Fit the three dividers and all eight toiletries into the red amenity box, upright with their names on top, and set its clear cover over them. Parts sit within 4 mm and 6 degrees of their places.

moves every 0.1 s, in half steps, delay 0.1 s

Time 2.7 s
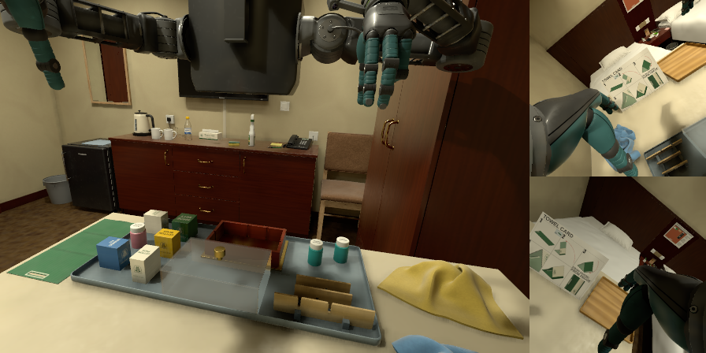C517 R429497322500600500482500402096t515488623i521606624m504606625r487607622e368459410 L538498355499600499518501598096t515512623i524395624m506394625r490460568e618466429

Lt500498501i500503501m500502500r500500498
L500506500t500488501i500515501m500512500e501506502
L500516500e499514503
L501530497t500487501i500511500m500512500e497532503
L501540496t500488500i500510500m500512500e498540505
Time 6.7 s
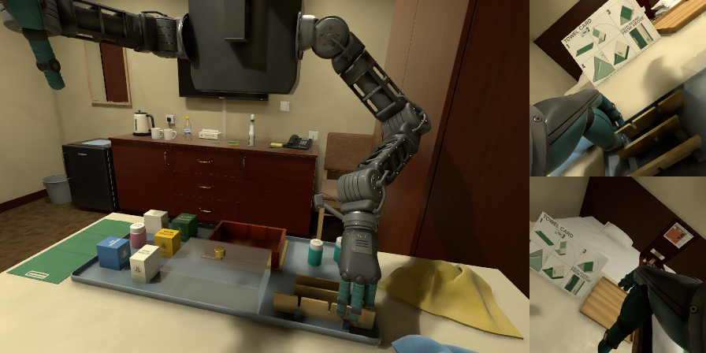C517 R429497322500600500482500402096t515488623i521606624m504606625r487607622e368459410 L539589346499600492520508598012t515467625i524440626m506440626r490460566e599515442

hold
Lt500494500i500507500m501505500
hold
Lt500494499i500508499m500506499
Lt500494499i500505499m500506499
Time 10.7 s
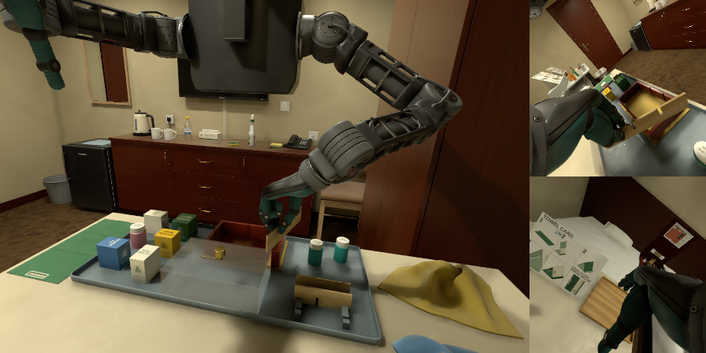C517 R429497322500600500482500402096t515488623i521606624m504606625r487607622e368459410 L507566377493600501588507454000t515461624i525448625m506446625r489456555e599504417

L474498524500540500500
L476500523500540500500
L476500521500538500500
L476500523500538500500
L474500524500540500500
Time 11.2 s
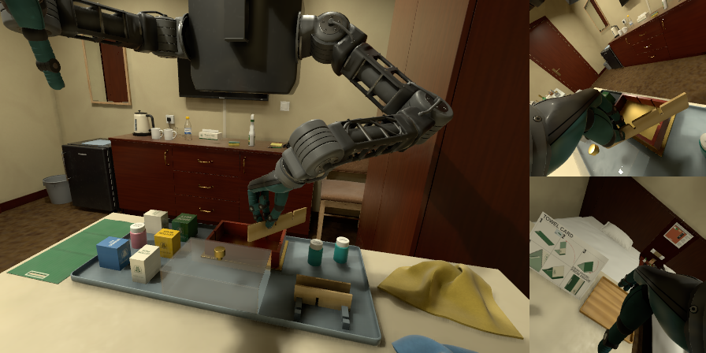C517 R429497322500600500482500402096t515488623i521606624m504606625r487607622e368459410 L501566384493600503566507426000t515461624i525448625m506446625r489456555e590509411

L474500524500540500500
L472500524500538500500
L472498524500538500500
L473500526500540500500
L471500527500540500500
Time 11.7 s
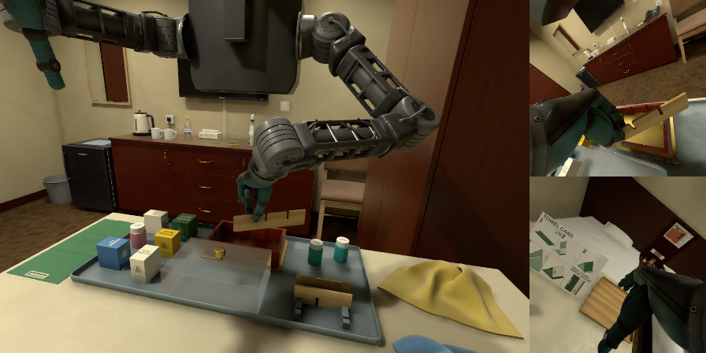C517 R429497322500600500482500402096t515488623i521606624m504606625r487607622e368459410 L494566390495600505536507407000t515461624i525448625m506446625r489456555e579513405

L471500527500540500500
L469500528502538499500
L468502530502538499500e451506475
L466506531500540500500
L467512533500540500500
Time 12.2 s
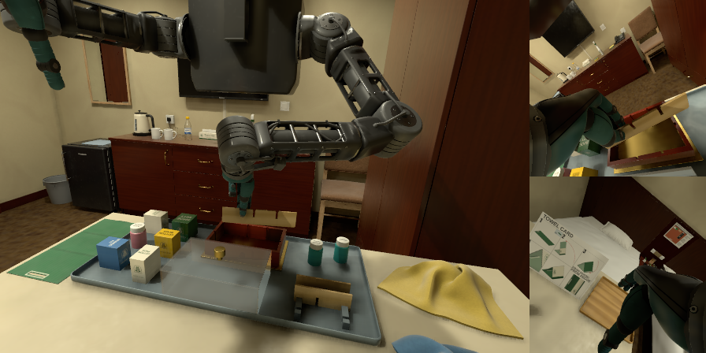C517 R429497322500600500482500402096t515488623i521606624m504606625r487607622e368459410 L486567398497600507500507400000t515461624i525448625m506446625r489456555e566515399

L465520533501536502500
L473532526501526502500
L482538517500514500500
L493526509
Lt504481492i496511495
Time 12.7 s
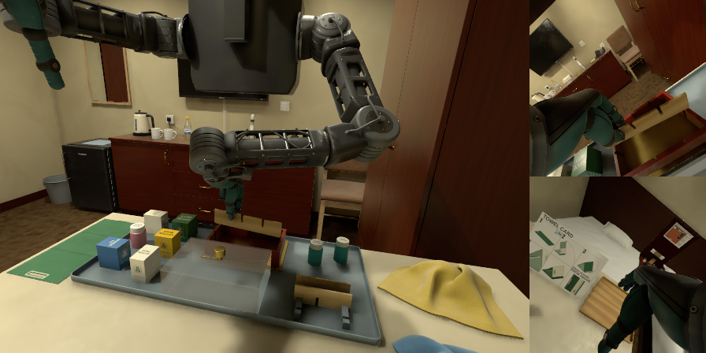C517 R429497323500600500482500402096t515488623i521606624m504606625r487607622e368459410 L480574404498600508480507402000t515461624i525448625m506446625r489456555e556518398

hold
hold
L500502500501498502500
L502504499501492502500
L501506497501488504500
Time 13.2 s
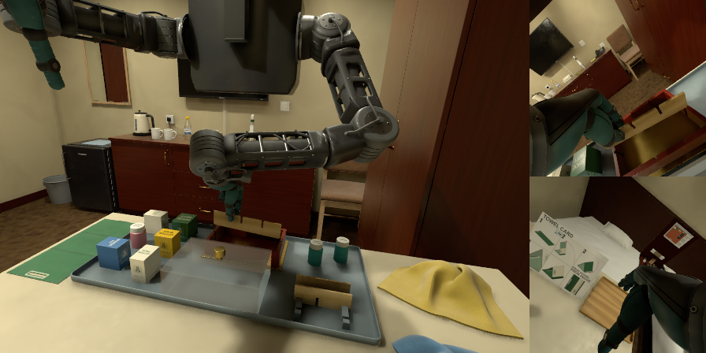C517 R429497322500600500482500402096t515488623i521606624m504606625r487607622e368459410 L480574404497600508482507402000t515461624i524448625m506446625r489456555e557518399

L501508497501486504500
L502510499501490504500
L503510501
L502510499501500502500
L500512500501500502500
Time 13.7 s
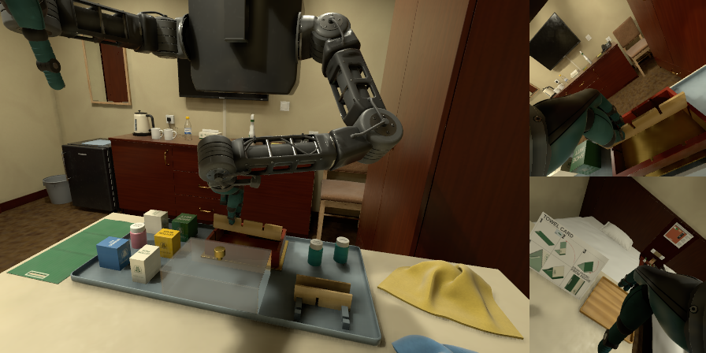C517 R429497323500600500482500402096t515488623i521606624m504606625r487607622e368459410 L480577404494599509489508401000t515460624i524448625m506446625r489456555e560519400

L500510500
L504508499499500498500
L504506499499500496500
L502508499498500494500
L502508499499500492500
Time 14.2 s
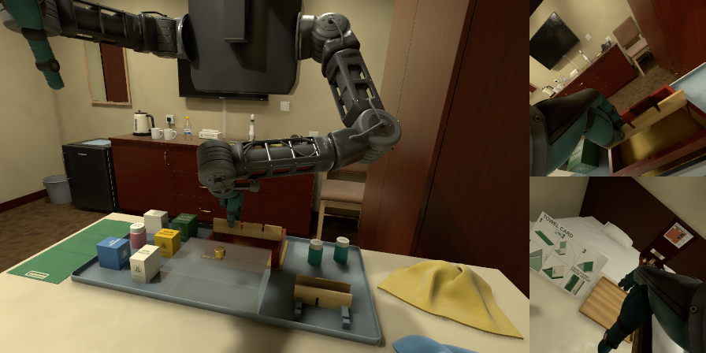C517 R429497322500600500482500402096t515488623i521606624m504606625r487607622e368459410 L480579404495600508489508401000t514461624i523448625m506446625r489456555e559520400

L500508500499500490500
L496506501497500492500
L494504502498500494500
L494504502m499509495
L496508499
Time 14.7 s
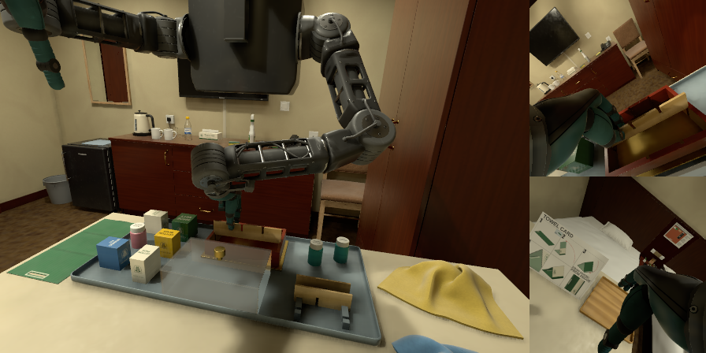C517 R429497322500600500482500402096t515488623i521606624m504606625r487607622e368459410 L479581404501600507490507401000t515461624i523448625m506446625r489456555e556520400

L498512501
L498512501501500502500
L498512501501500504500
L498512501
L498512501
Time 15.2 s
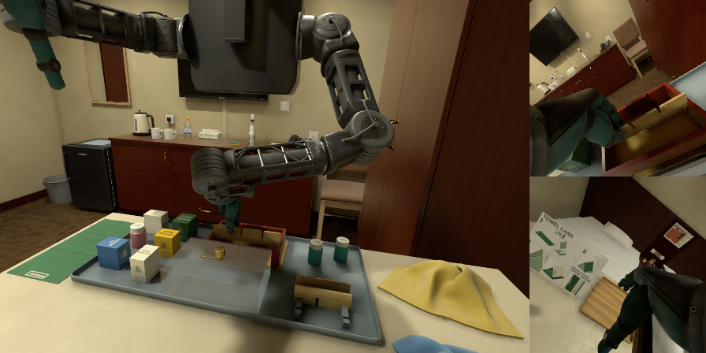C517 R430497322500600500482500402096t515488623i521606624m504606625r487607622e368459410 L480584404500600508490508401000t515461624i523448625m505446625r489456555e556521401

L498512501
L498512501
L498514501
L498512501
L498512501
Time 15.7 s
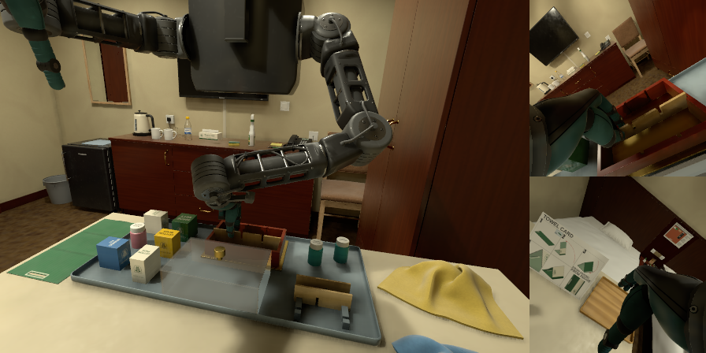C517 R429497322500600500482500402096t515488623i521606624m504606625r487607622e368459410 L480587404500600508490508401000t515461624i523448625m505446625r489456555e555521401

L500512500
L500512500
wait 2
Lt503482493i498510496
Lt502491497i499505498m500504498
Lt500501500i500499500m500499500
Lt500502500i500498500m500498500
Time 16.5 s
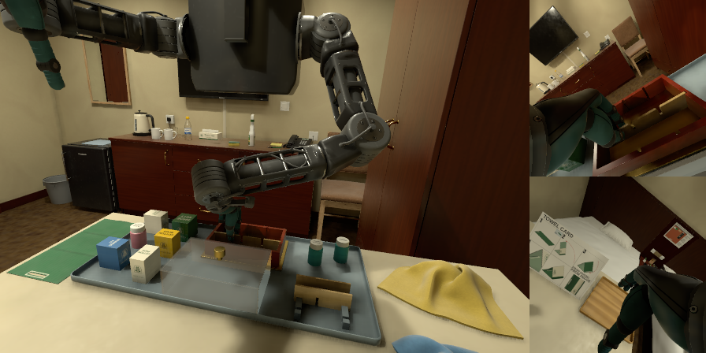C517 R429497322500600500482500402096t515488623i521606624m504606625r487607622e368459410 L480589404500600508490508401000t515461624i524447625m506446625r489456555e555522402

Lt500504500i500496500m500496500
Lt500504500i500496500m500496500
hold
Li500496500r500502504
Lr500501505
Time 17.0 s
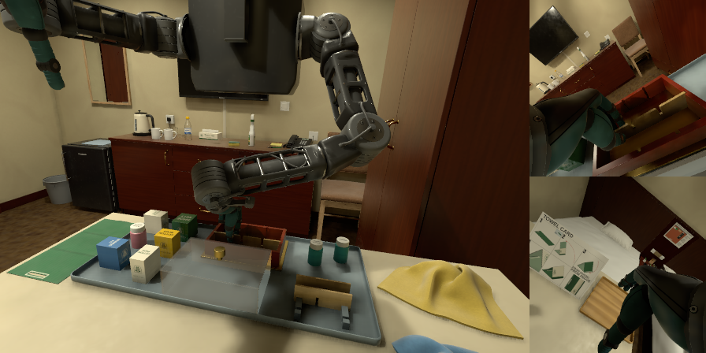C517 R429497322500600500482500402096t515488623i521606624m504606625r487607622e368459410 L480589404500600508490508401010t514466624i524442625m506441625r489456555e555522402

L500484500m501499500r501501505
L500460500r501501506
L506438492
L518428483r500501504
L539436465500502500500
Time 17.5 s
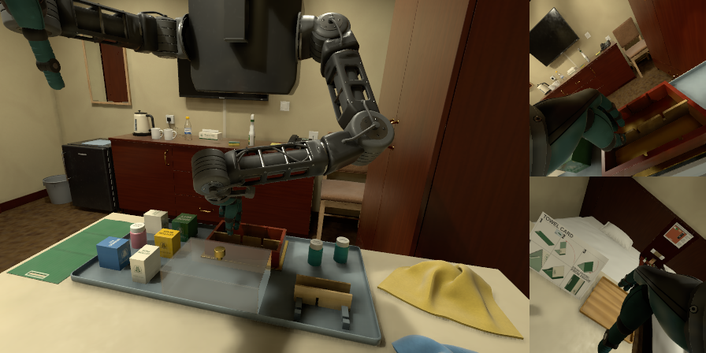C517 R429497323500600500482500402096t515488623i521606624m504606625r487607622e368459410 L480579403500600508490508401012t514466624i524440625m506440625r490459564e558519399

L562458447499504498500r500501502
L578478433e553452475
L585492426500504500500e553446475
L590498422500504500500e548456486
L588502425502504499500e540468494
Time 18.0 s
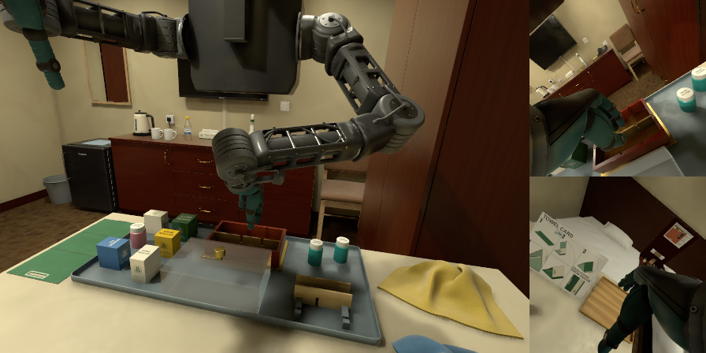C517 R429496322500600500482500402096t515488623i521606624m504606625r487607622e368459410 L498571387500600507487507401012t515466624i524440625m507440625r490460566e571508395

L586502426500504500500e535466492
L586500426499506498500e531456485
L586500426e525458487
L586500424498504501500
L581512430498504501500
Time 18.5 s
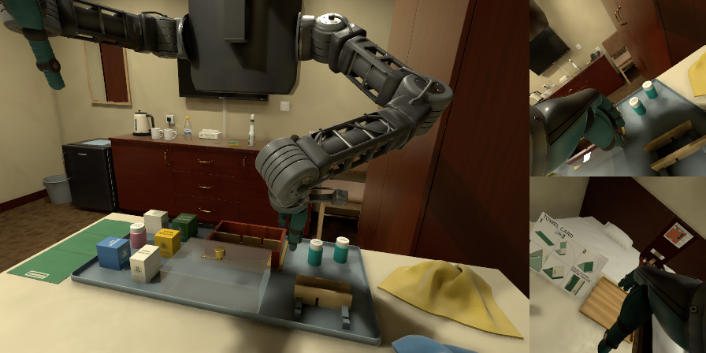C517 R429496322500600500482500402096t515488623i521606624m504606625r487607622e368459410 L521571367501600507483507402012t515466624i524440625m507440625r490460566e579499392

L573528437
L554542454499502498500
L529548475
L510538492
L502520499
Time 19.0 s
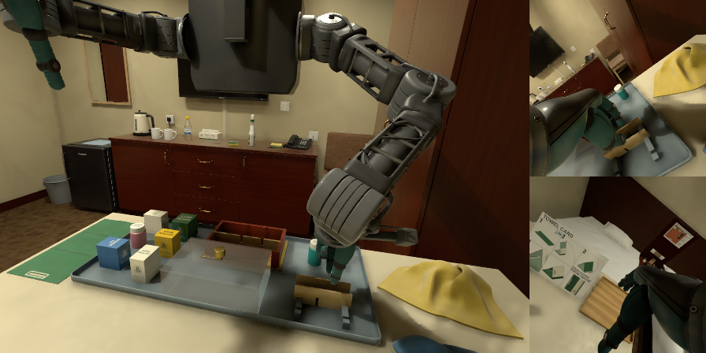C517 R429497322500600500482500402096t515488623i521606624m504606625r487607622e368459410 L536580355501600507481507402012t515466624i524440625m507440625r490460566e576500391

hold
hold
hold
hold
L500514500
L500530500
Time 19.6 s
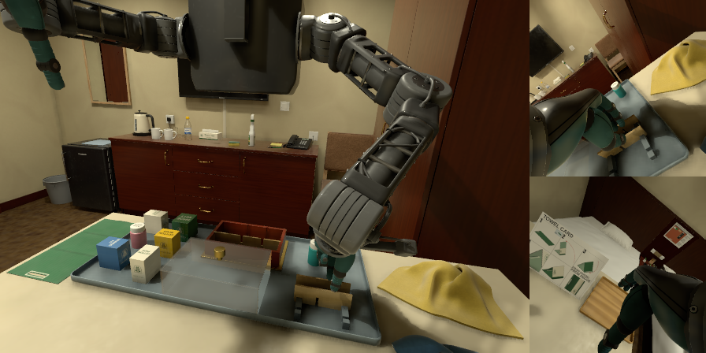C517 R429497322500600500482500402096t515488623i521606624m504606625r487607622e368459410 L536582355501600506481506402012t515466624i524440625m507440625r490460566e575500391

L500538500
L500532500
L500520500
hold
hold
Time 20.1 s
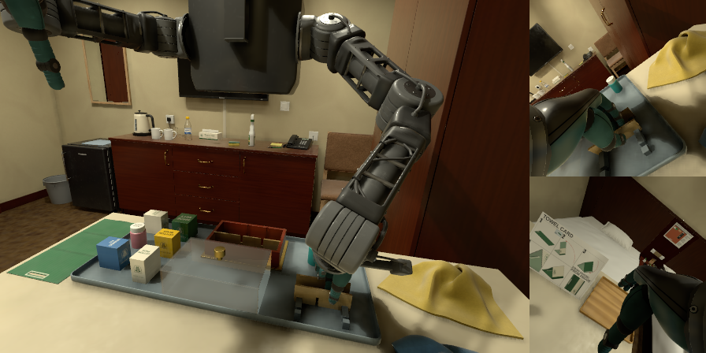C517 R429497322500600500482500402096t515488623i521606624m504606625r487607622e368459410 L536589355501600506481506402012t515466624i524440625m507440625r490460566e572503392

Lt500495500i500505500m500505500
hold
Li500505500m500505500
Lt500496500i500506500m500505500
L500496500t500499500m500505500
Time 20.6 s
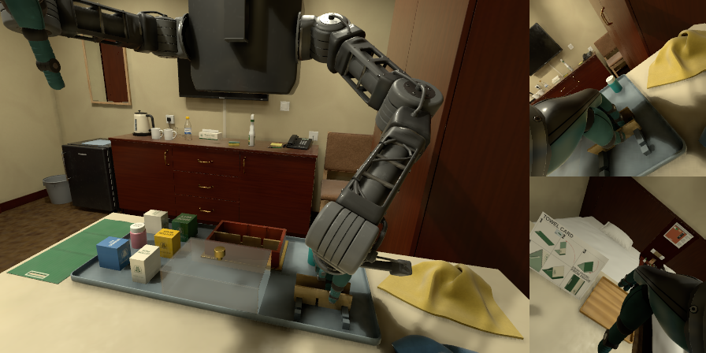C517 R429497322500600500482500402096t515488623i521606624m504606625r487607622e368459410 L536589355501600506481506402003t515462624i524445626m507445625r490460566e572503392

L500474500t501496499i499502499m500501499
L500450500501498502500t502488495i498504497m499503497r500500498
L499428503500490500500t503480492i497507496m499506496r500500497e536470500
L494422513502480499500t502480492m499508496
L483434525502470499500t502482493i498509496m499509495r500500497
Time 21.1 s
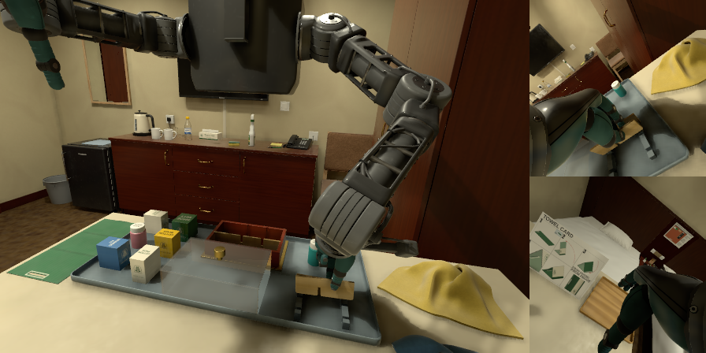C517 R429497322500600500482500402096t515488623i521606624m504606625r487607622e368459410 L535577356501600506486506401000t515460624i523446625m506445625r490460564e580498392

L475456538501464497500t501483493i498510496r500500497
L470474547501462497500
L470486547500460500500m500509496r500500497
L471494544500460500500
L471498544502460499500r500499497
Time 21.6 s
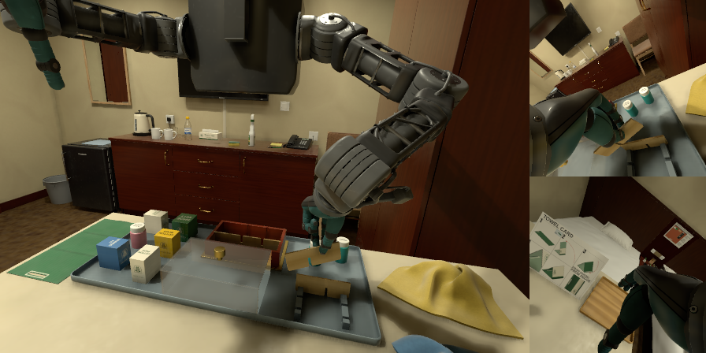C517 R429497322500600500482500402096t515488623i521606624m504606625r487607622e368459410 L529568366500600506519506402000t515460624i523446625m506446625r490460560e589497399

L471500544502462499500
L472502541502462499500
L474502541500462500500r500499498e530492526
L474500541500460500500
L474500541502460499500
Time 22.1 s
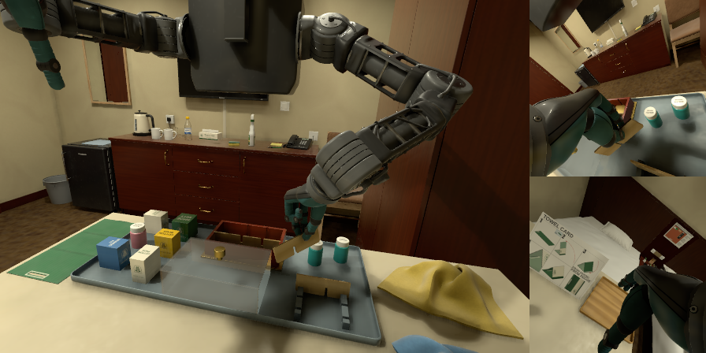C517 R429497322500600500482500402096t515488623i521606624m504606625r487607622e368459410 L521568377499600507552506415000t515460624i523446625m507446625r490459557e597496406

L474500541502460499500r499498499
L472500541500462500500
L474500541500462500500
L473500543500462500500
L471500544501460502500
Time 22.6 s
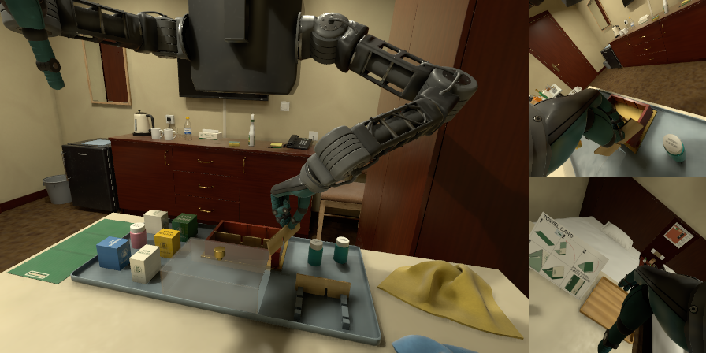C517 R429497322500600500482500402096t515488623i521606624m504606625r487607622e368459410 L514568388497600507579507439000t515460624i523446625m507446625r489456555e603494414

L470500547503460501500
L468504549502462499500
L466508554500462500500t500484493i499509496m499509495
L464514555500462500500
L470522547500472500500
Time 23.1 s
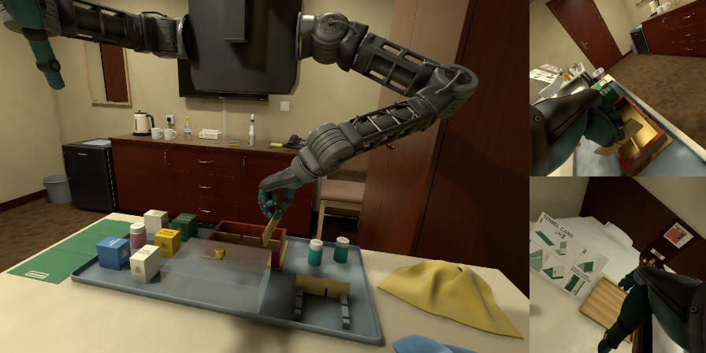C517 R429497322500600500482500402096t515488623i521606624m504606625r487607622e368459410 L505569401495600506595507470000t515460624i524446625m507446625r489456555e607493420

L478528533501484502500
L489520517501492502500i498507497
hold
hold
hold
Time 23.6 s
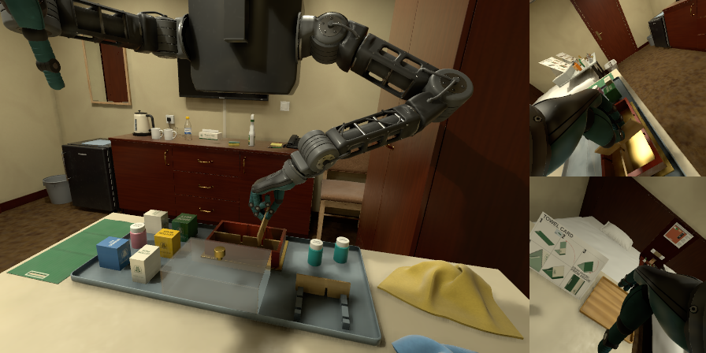C517 R429497322500600500482500402096t515488623i521606624m504606625r487607622e368459410 L501574407493600506598508481000t515460623i524446625m507446625r489456555e607495422

L501490504
L503480508
L502474506492498501500
L501474502483498506500
L502490499474496509500
